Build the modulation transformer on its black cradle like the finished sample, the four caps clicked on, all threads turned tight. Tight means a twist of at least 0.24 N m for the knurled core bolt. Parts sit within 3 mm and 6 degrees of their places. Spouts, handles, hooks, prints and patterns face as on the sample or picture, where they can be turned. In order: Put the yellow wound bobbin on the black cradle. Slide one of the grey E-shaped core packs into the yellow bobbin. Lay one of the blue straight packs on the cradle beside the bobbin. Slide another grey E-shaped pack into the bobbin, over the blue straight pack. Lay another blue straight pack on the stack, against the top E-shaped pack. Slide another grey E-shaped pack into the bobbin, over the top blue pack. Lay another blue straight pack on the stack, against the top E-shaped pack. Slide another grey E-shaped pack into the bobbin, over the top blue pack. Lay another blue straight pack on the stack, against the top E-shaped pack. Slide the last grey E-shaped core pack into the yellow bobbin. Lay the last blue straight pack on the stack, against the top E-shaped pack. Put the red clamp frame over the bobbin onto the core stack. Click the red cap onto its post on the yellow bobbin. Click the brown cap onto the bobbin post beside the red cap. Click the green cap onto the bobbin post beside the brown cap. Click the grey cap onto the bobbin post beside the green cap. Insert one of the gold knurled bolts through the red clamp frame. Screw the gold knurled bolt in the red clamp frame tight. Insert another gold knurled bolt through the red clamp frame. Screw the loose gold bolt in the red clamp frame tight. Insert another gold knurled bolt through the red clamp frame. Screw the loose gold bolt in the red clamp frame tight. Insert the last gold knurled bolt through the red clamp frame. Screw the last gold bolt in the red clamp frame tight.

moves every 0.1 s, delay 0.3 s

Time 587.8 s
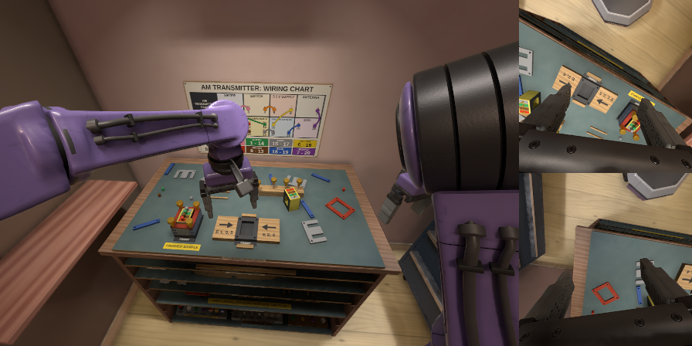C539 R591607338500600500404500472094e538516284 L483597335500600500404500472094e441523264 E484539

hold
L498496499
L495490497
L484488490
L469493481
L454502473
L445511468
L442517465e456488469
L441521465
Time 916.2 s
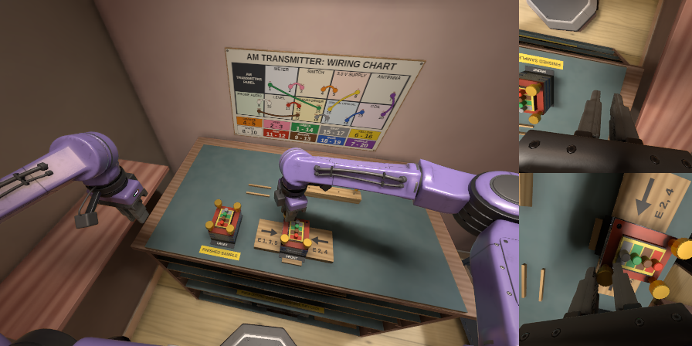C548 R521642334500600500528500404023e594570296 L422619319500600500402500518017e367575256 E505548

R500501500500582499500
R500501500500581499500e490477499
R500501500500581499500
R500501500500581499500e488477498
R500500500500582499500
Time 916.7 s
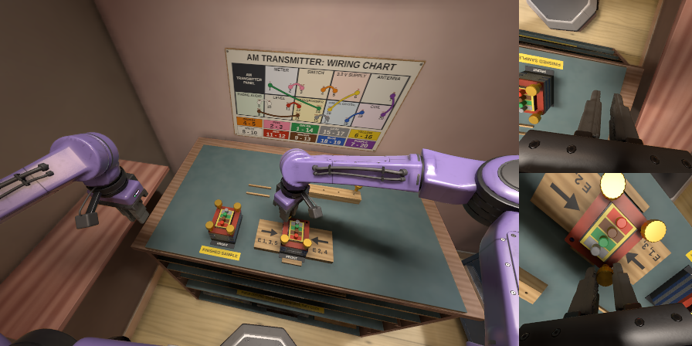C548 R521643334500600500418500442023e592562296 L422619319500600500402500518017e367575256 E505548

R500501500500582500500e484477498
R500501500500582500500
R500501500500582500500e480475496
R500501500500577500500
R500501500500557500500
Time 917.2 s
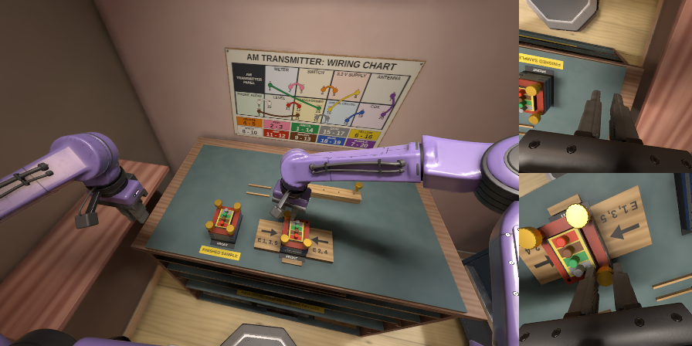C548 R521643334500600500412500548023e586551295 L422619319500600500402500518017e367575256 E505548

hold
hold
hold
hold
hold
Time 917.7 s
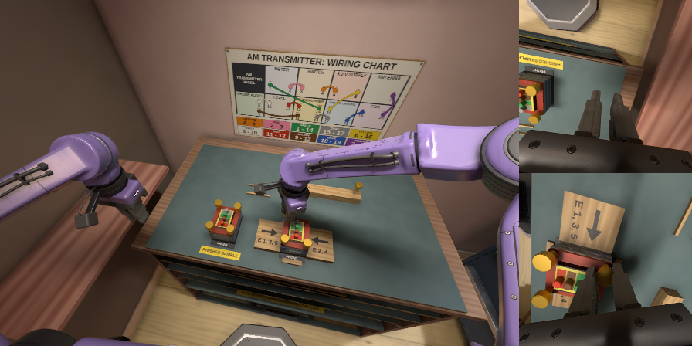C548 R521642334500600500476500597023e579542293 L422619319500600500402500518017e367575256 E505548

R501500500500500500510
R501500500500500500507
hold
hold
R500500500500486500500e507507502
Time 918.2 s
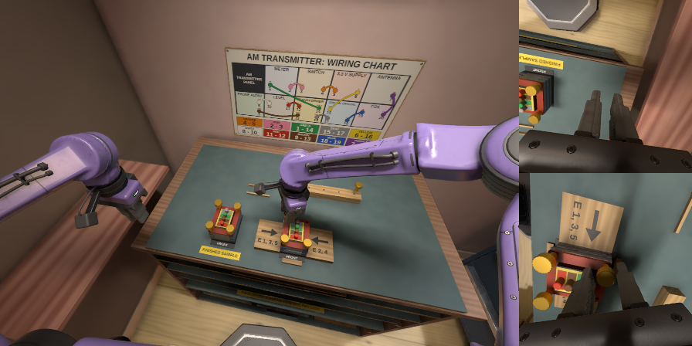C548 R521643334500600500478500597033e579542293 L422619319500600500402500518017e367575256 E505548

R499500500500462500500
R500500500500439500500e518523506
R500500500500425500500
R500500500500421500500e520529505
R500500500500419500500
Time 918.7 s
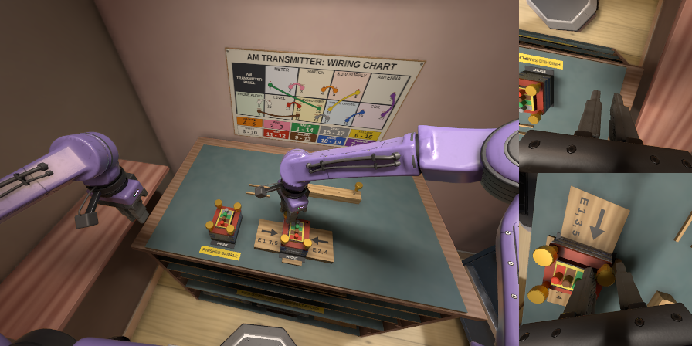C548 R521643334500600500458500591030e581544293 L422619319500600500402500518017e367575256 E505548

R500500500500419500500e516529504
R500500501500419500500
R500500500500419500500e513526502
R500500500500419500500e510525502
R500500500500418500500e511527501
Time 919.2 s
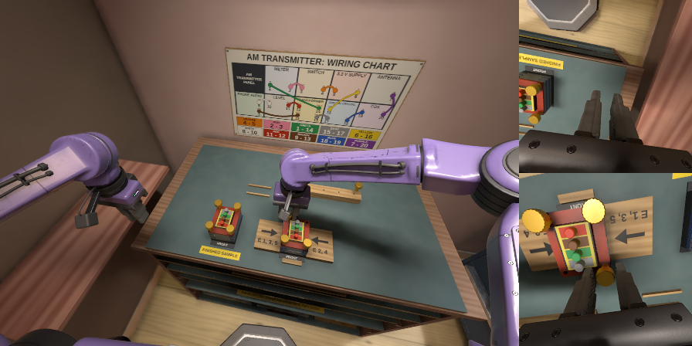C548 R521643334500600500401500516030e588554295 L422619319500600500402500518017e367575256 E505548

R500500500500418500500
R501501500500418500500e508523500
R500500500500419500500e507524500
R501500500501419500500
R500500500501419500500e504523500
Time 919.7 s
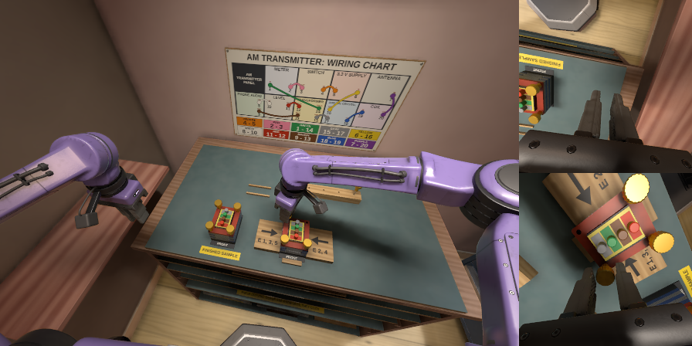C548 R521643334500600500452500412030e592564296 L422619319500600500402500518017e367575256 E505548

R500501500501418500500
R500500500500418500500e503521500
R500500500500418500500e502521499
R500500500500419500500
R500500500500419500500e502522498
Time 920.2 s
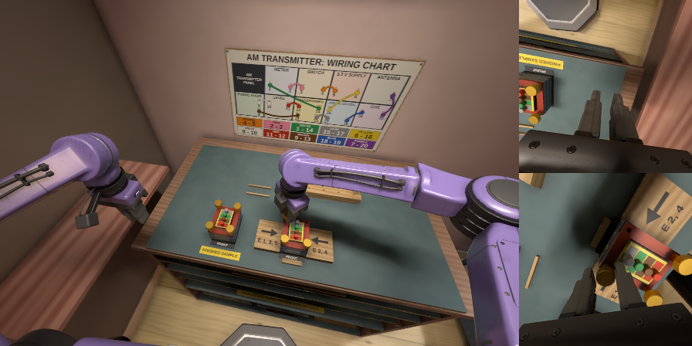C548 R521643334500600500558500419030e595573296 L422620319500600500402500518017e367575256 E505548

R500500500500419500500
R500500499500418500500e500522498
R500500500500418500500
R500500500500432500470e501518497
R500500500500456500500
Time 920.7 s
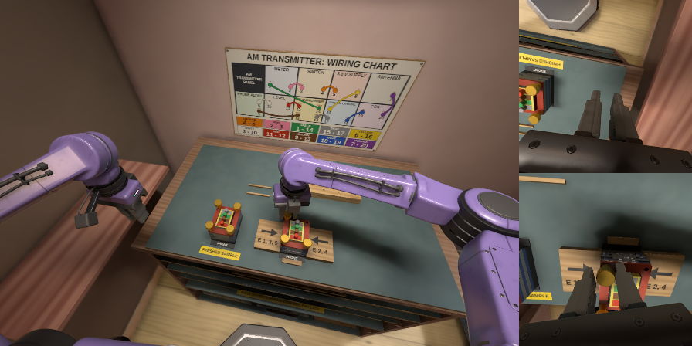C548 R521643334500600500599500516030e595581295 L422619319500600500402500518017e367575256 E505548

hold
hold
R500500500500512500500
R500500500500537500500e500493501
R500500500500560500500
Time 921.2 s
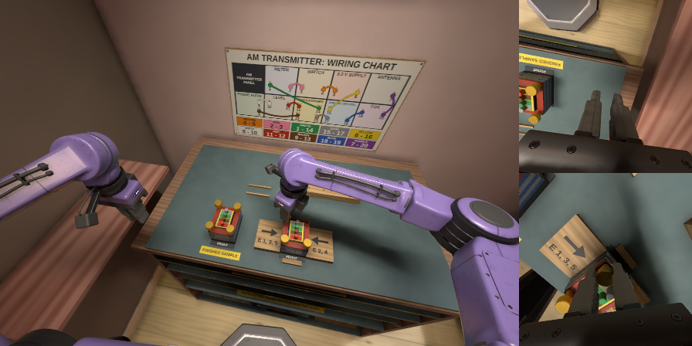C548 R521643334500600500564500577023e595587295 L422619319500600500402500518017e367575256 E505548

R500500500500574500500e500484502
R500500500500580500500
R500500500500581500500e501481501
R500500500500582500500
R500500500500582500500e498481501
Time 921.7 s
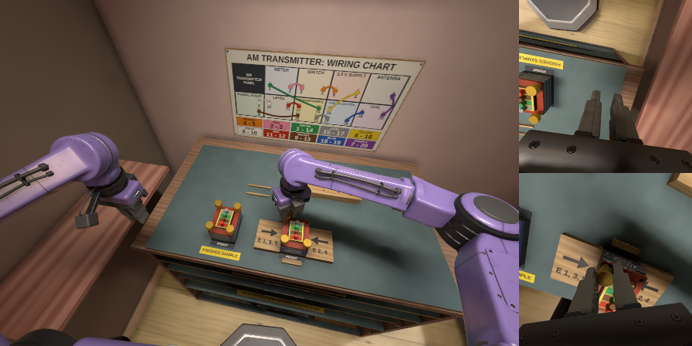C548 R521643334500600500593500538023e595584295 L422620319500600500402500518017e367575256 E505548

R500500500500582500500
R500500500500582500500e497480501
R500500500500581500500
R500500500500581500500e495480501
R500500500500581500500
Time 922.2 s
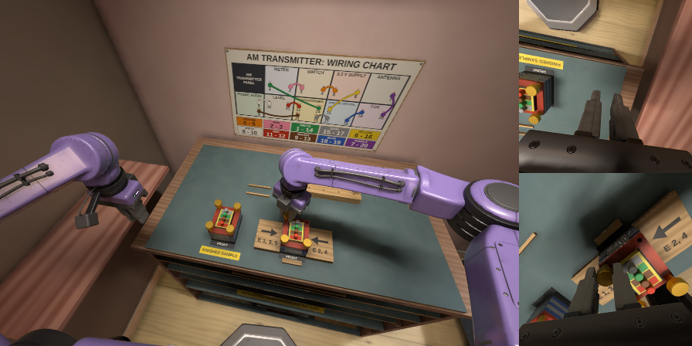C548 R521643334500600500566500425023e595575296 L422619319500600500402500518017e367575256 E505548

R500500500500582500500e493481501
R500500500500582500500
R500500500500582500500e491478500
R500500500500582500500e490478500
R500500500500582500500
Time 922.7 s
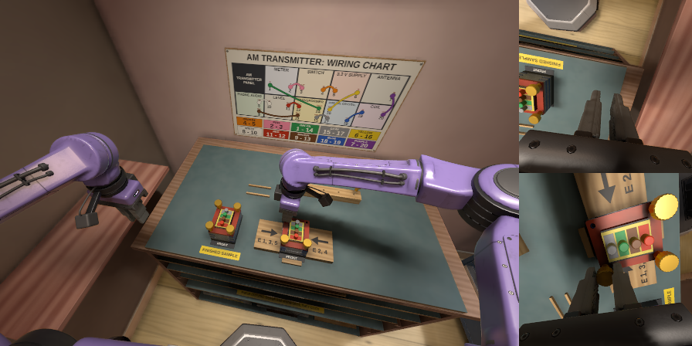C548 R521643334500600500472500404023e593566296 L422619319500600500402500518017e367575256 E505548

R500500500500581500500e487476499
R500500500500581500500
R500500500500581500500e485476498
R500500500500582500500
R500501500500582500500e483475496
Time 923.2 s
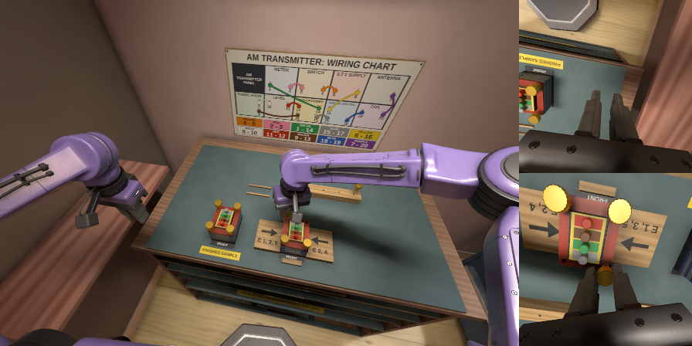C548 R521643334500600500400500494023e589557296 L422619319500600500402500518017e367575256 E505548

R500501500500582500500
R500500500500568500500e483480496
R500500500500545500500
hold
hold
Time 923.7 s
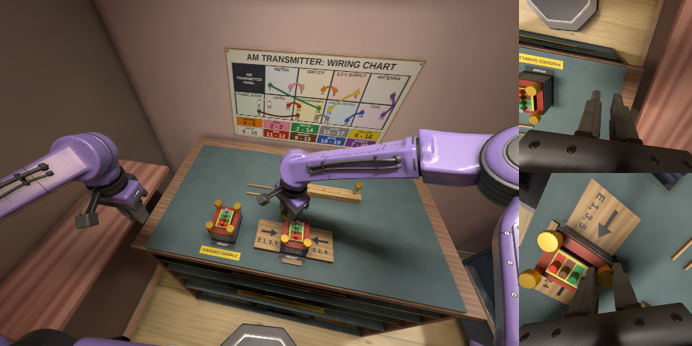C548 R521643334500600500442500581023e583547294 L422619319500600500402500518017e367575256 E505548

hold
hold
R501500500500500500510
R501500500500500500507
hold
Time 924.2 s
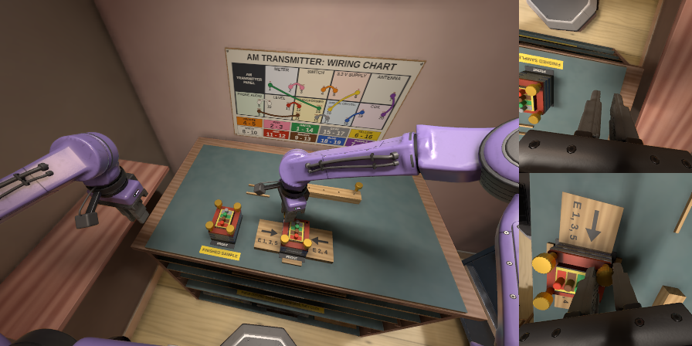C548 R521643334500600500478500597023e580543293 L422619319500600500402500518017e367575256 E505548

R500500500
R500500500500496500500
R499500500500477500500
R500500500500454500500e513516504
R500500500500436500500
R501500500500428500500e520525504
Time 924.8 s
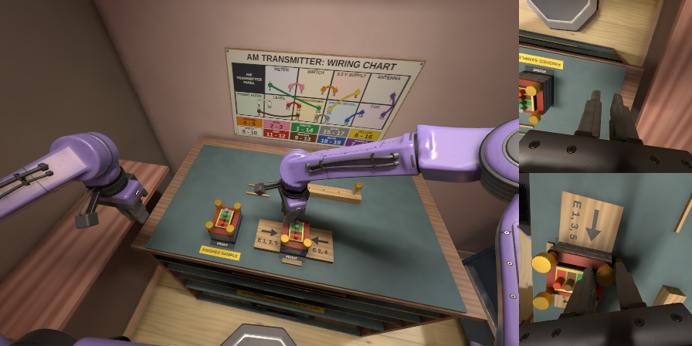C548 R521643334500600500477500597030e580543293 L422619319500600500402500518017e367575256 E505548

R501500500500425500500
R500500500500424500500e516528504
R500500500500424500500
R500500500500425500500e513526503
R500501500500425500500
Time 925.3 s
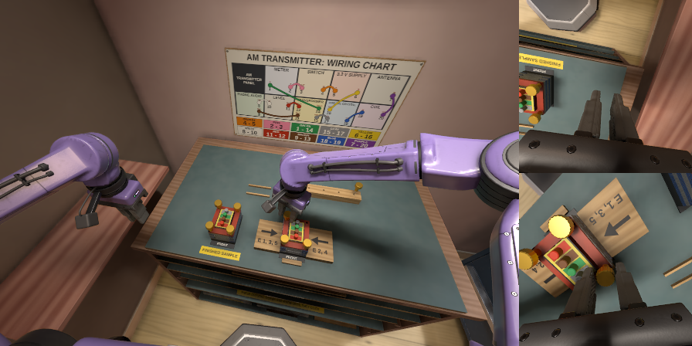C548 R521643334500600500415500553030e585551295 L422620319500600500402500518017e367575256 E505548

R500501500500425500500e509524502
R500501500500424500500
R501500500500424500500e508525501
R501500500500424500500
R500500500500425500500e507523500
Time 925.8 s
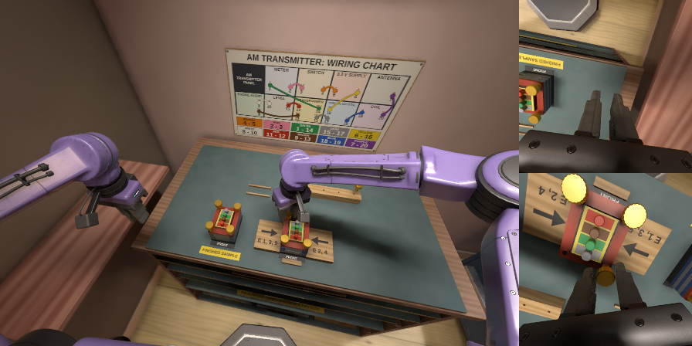C548 R521643334500600500407500464030e591560296 L422620319500600500402500518017e367575256 E505548

R500500500500425500500
R500500500500425500500e504520500
R500500500501424500500e505521499
R500500500501424500500
R500500500500425500500e502520499
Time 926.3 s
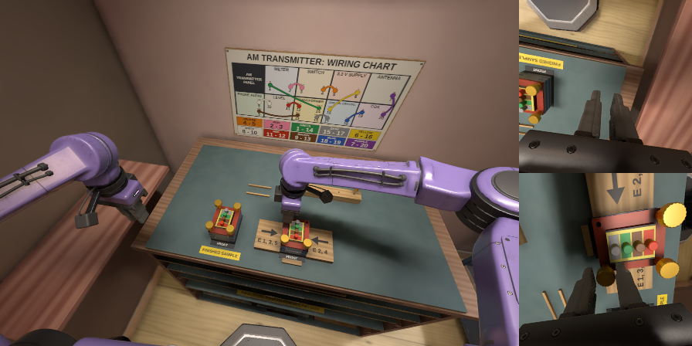C548 R521643334500600500494500400030e594569296 L422619319500600500402500518017e367575256 E505548

R500500500500425500500
R500500500500425500500e503520498
R500500500500424500500
R500500500500424500500e501521498
R500500500500424500500
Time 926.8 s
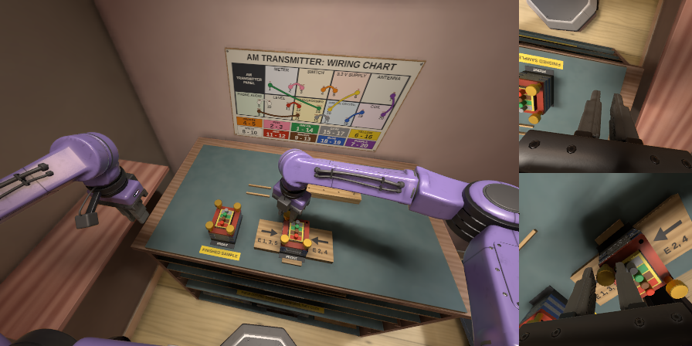C548 R521643334500600500583500444030e595577296 L422619319500600500402500518017e367575256 E505548

R500500500500425500500e501521497
R500500500500429500470
R500500500500448500500
R500500500500470500500
hold
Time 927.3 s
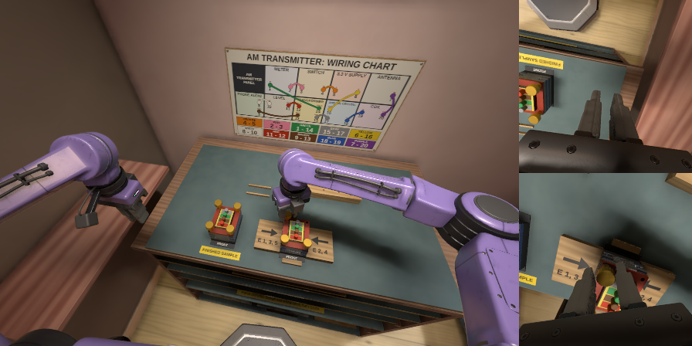C548 R521643334500600500590500544030e595584295 L422619319500600500402500518017e367575256 E505548

R500500500500501500500
R500500500500524500500e501497500
R500500500500549500500
R500500500500569500500e502485501
R500500500500578500500
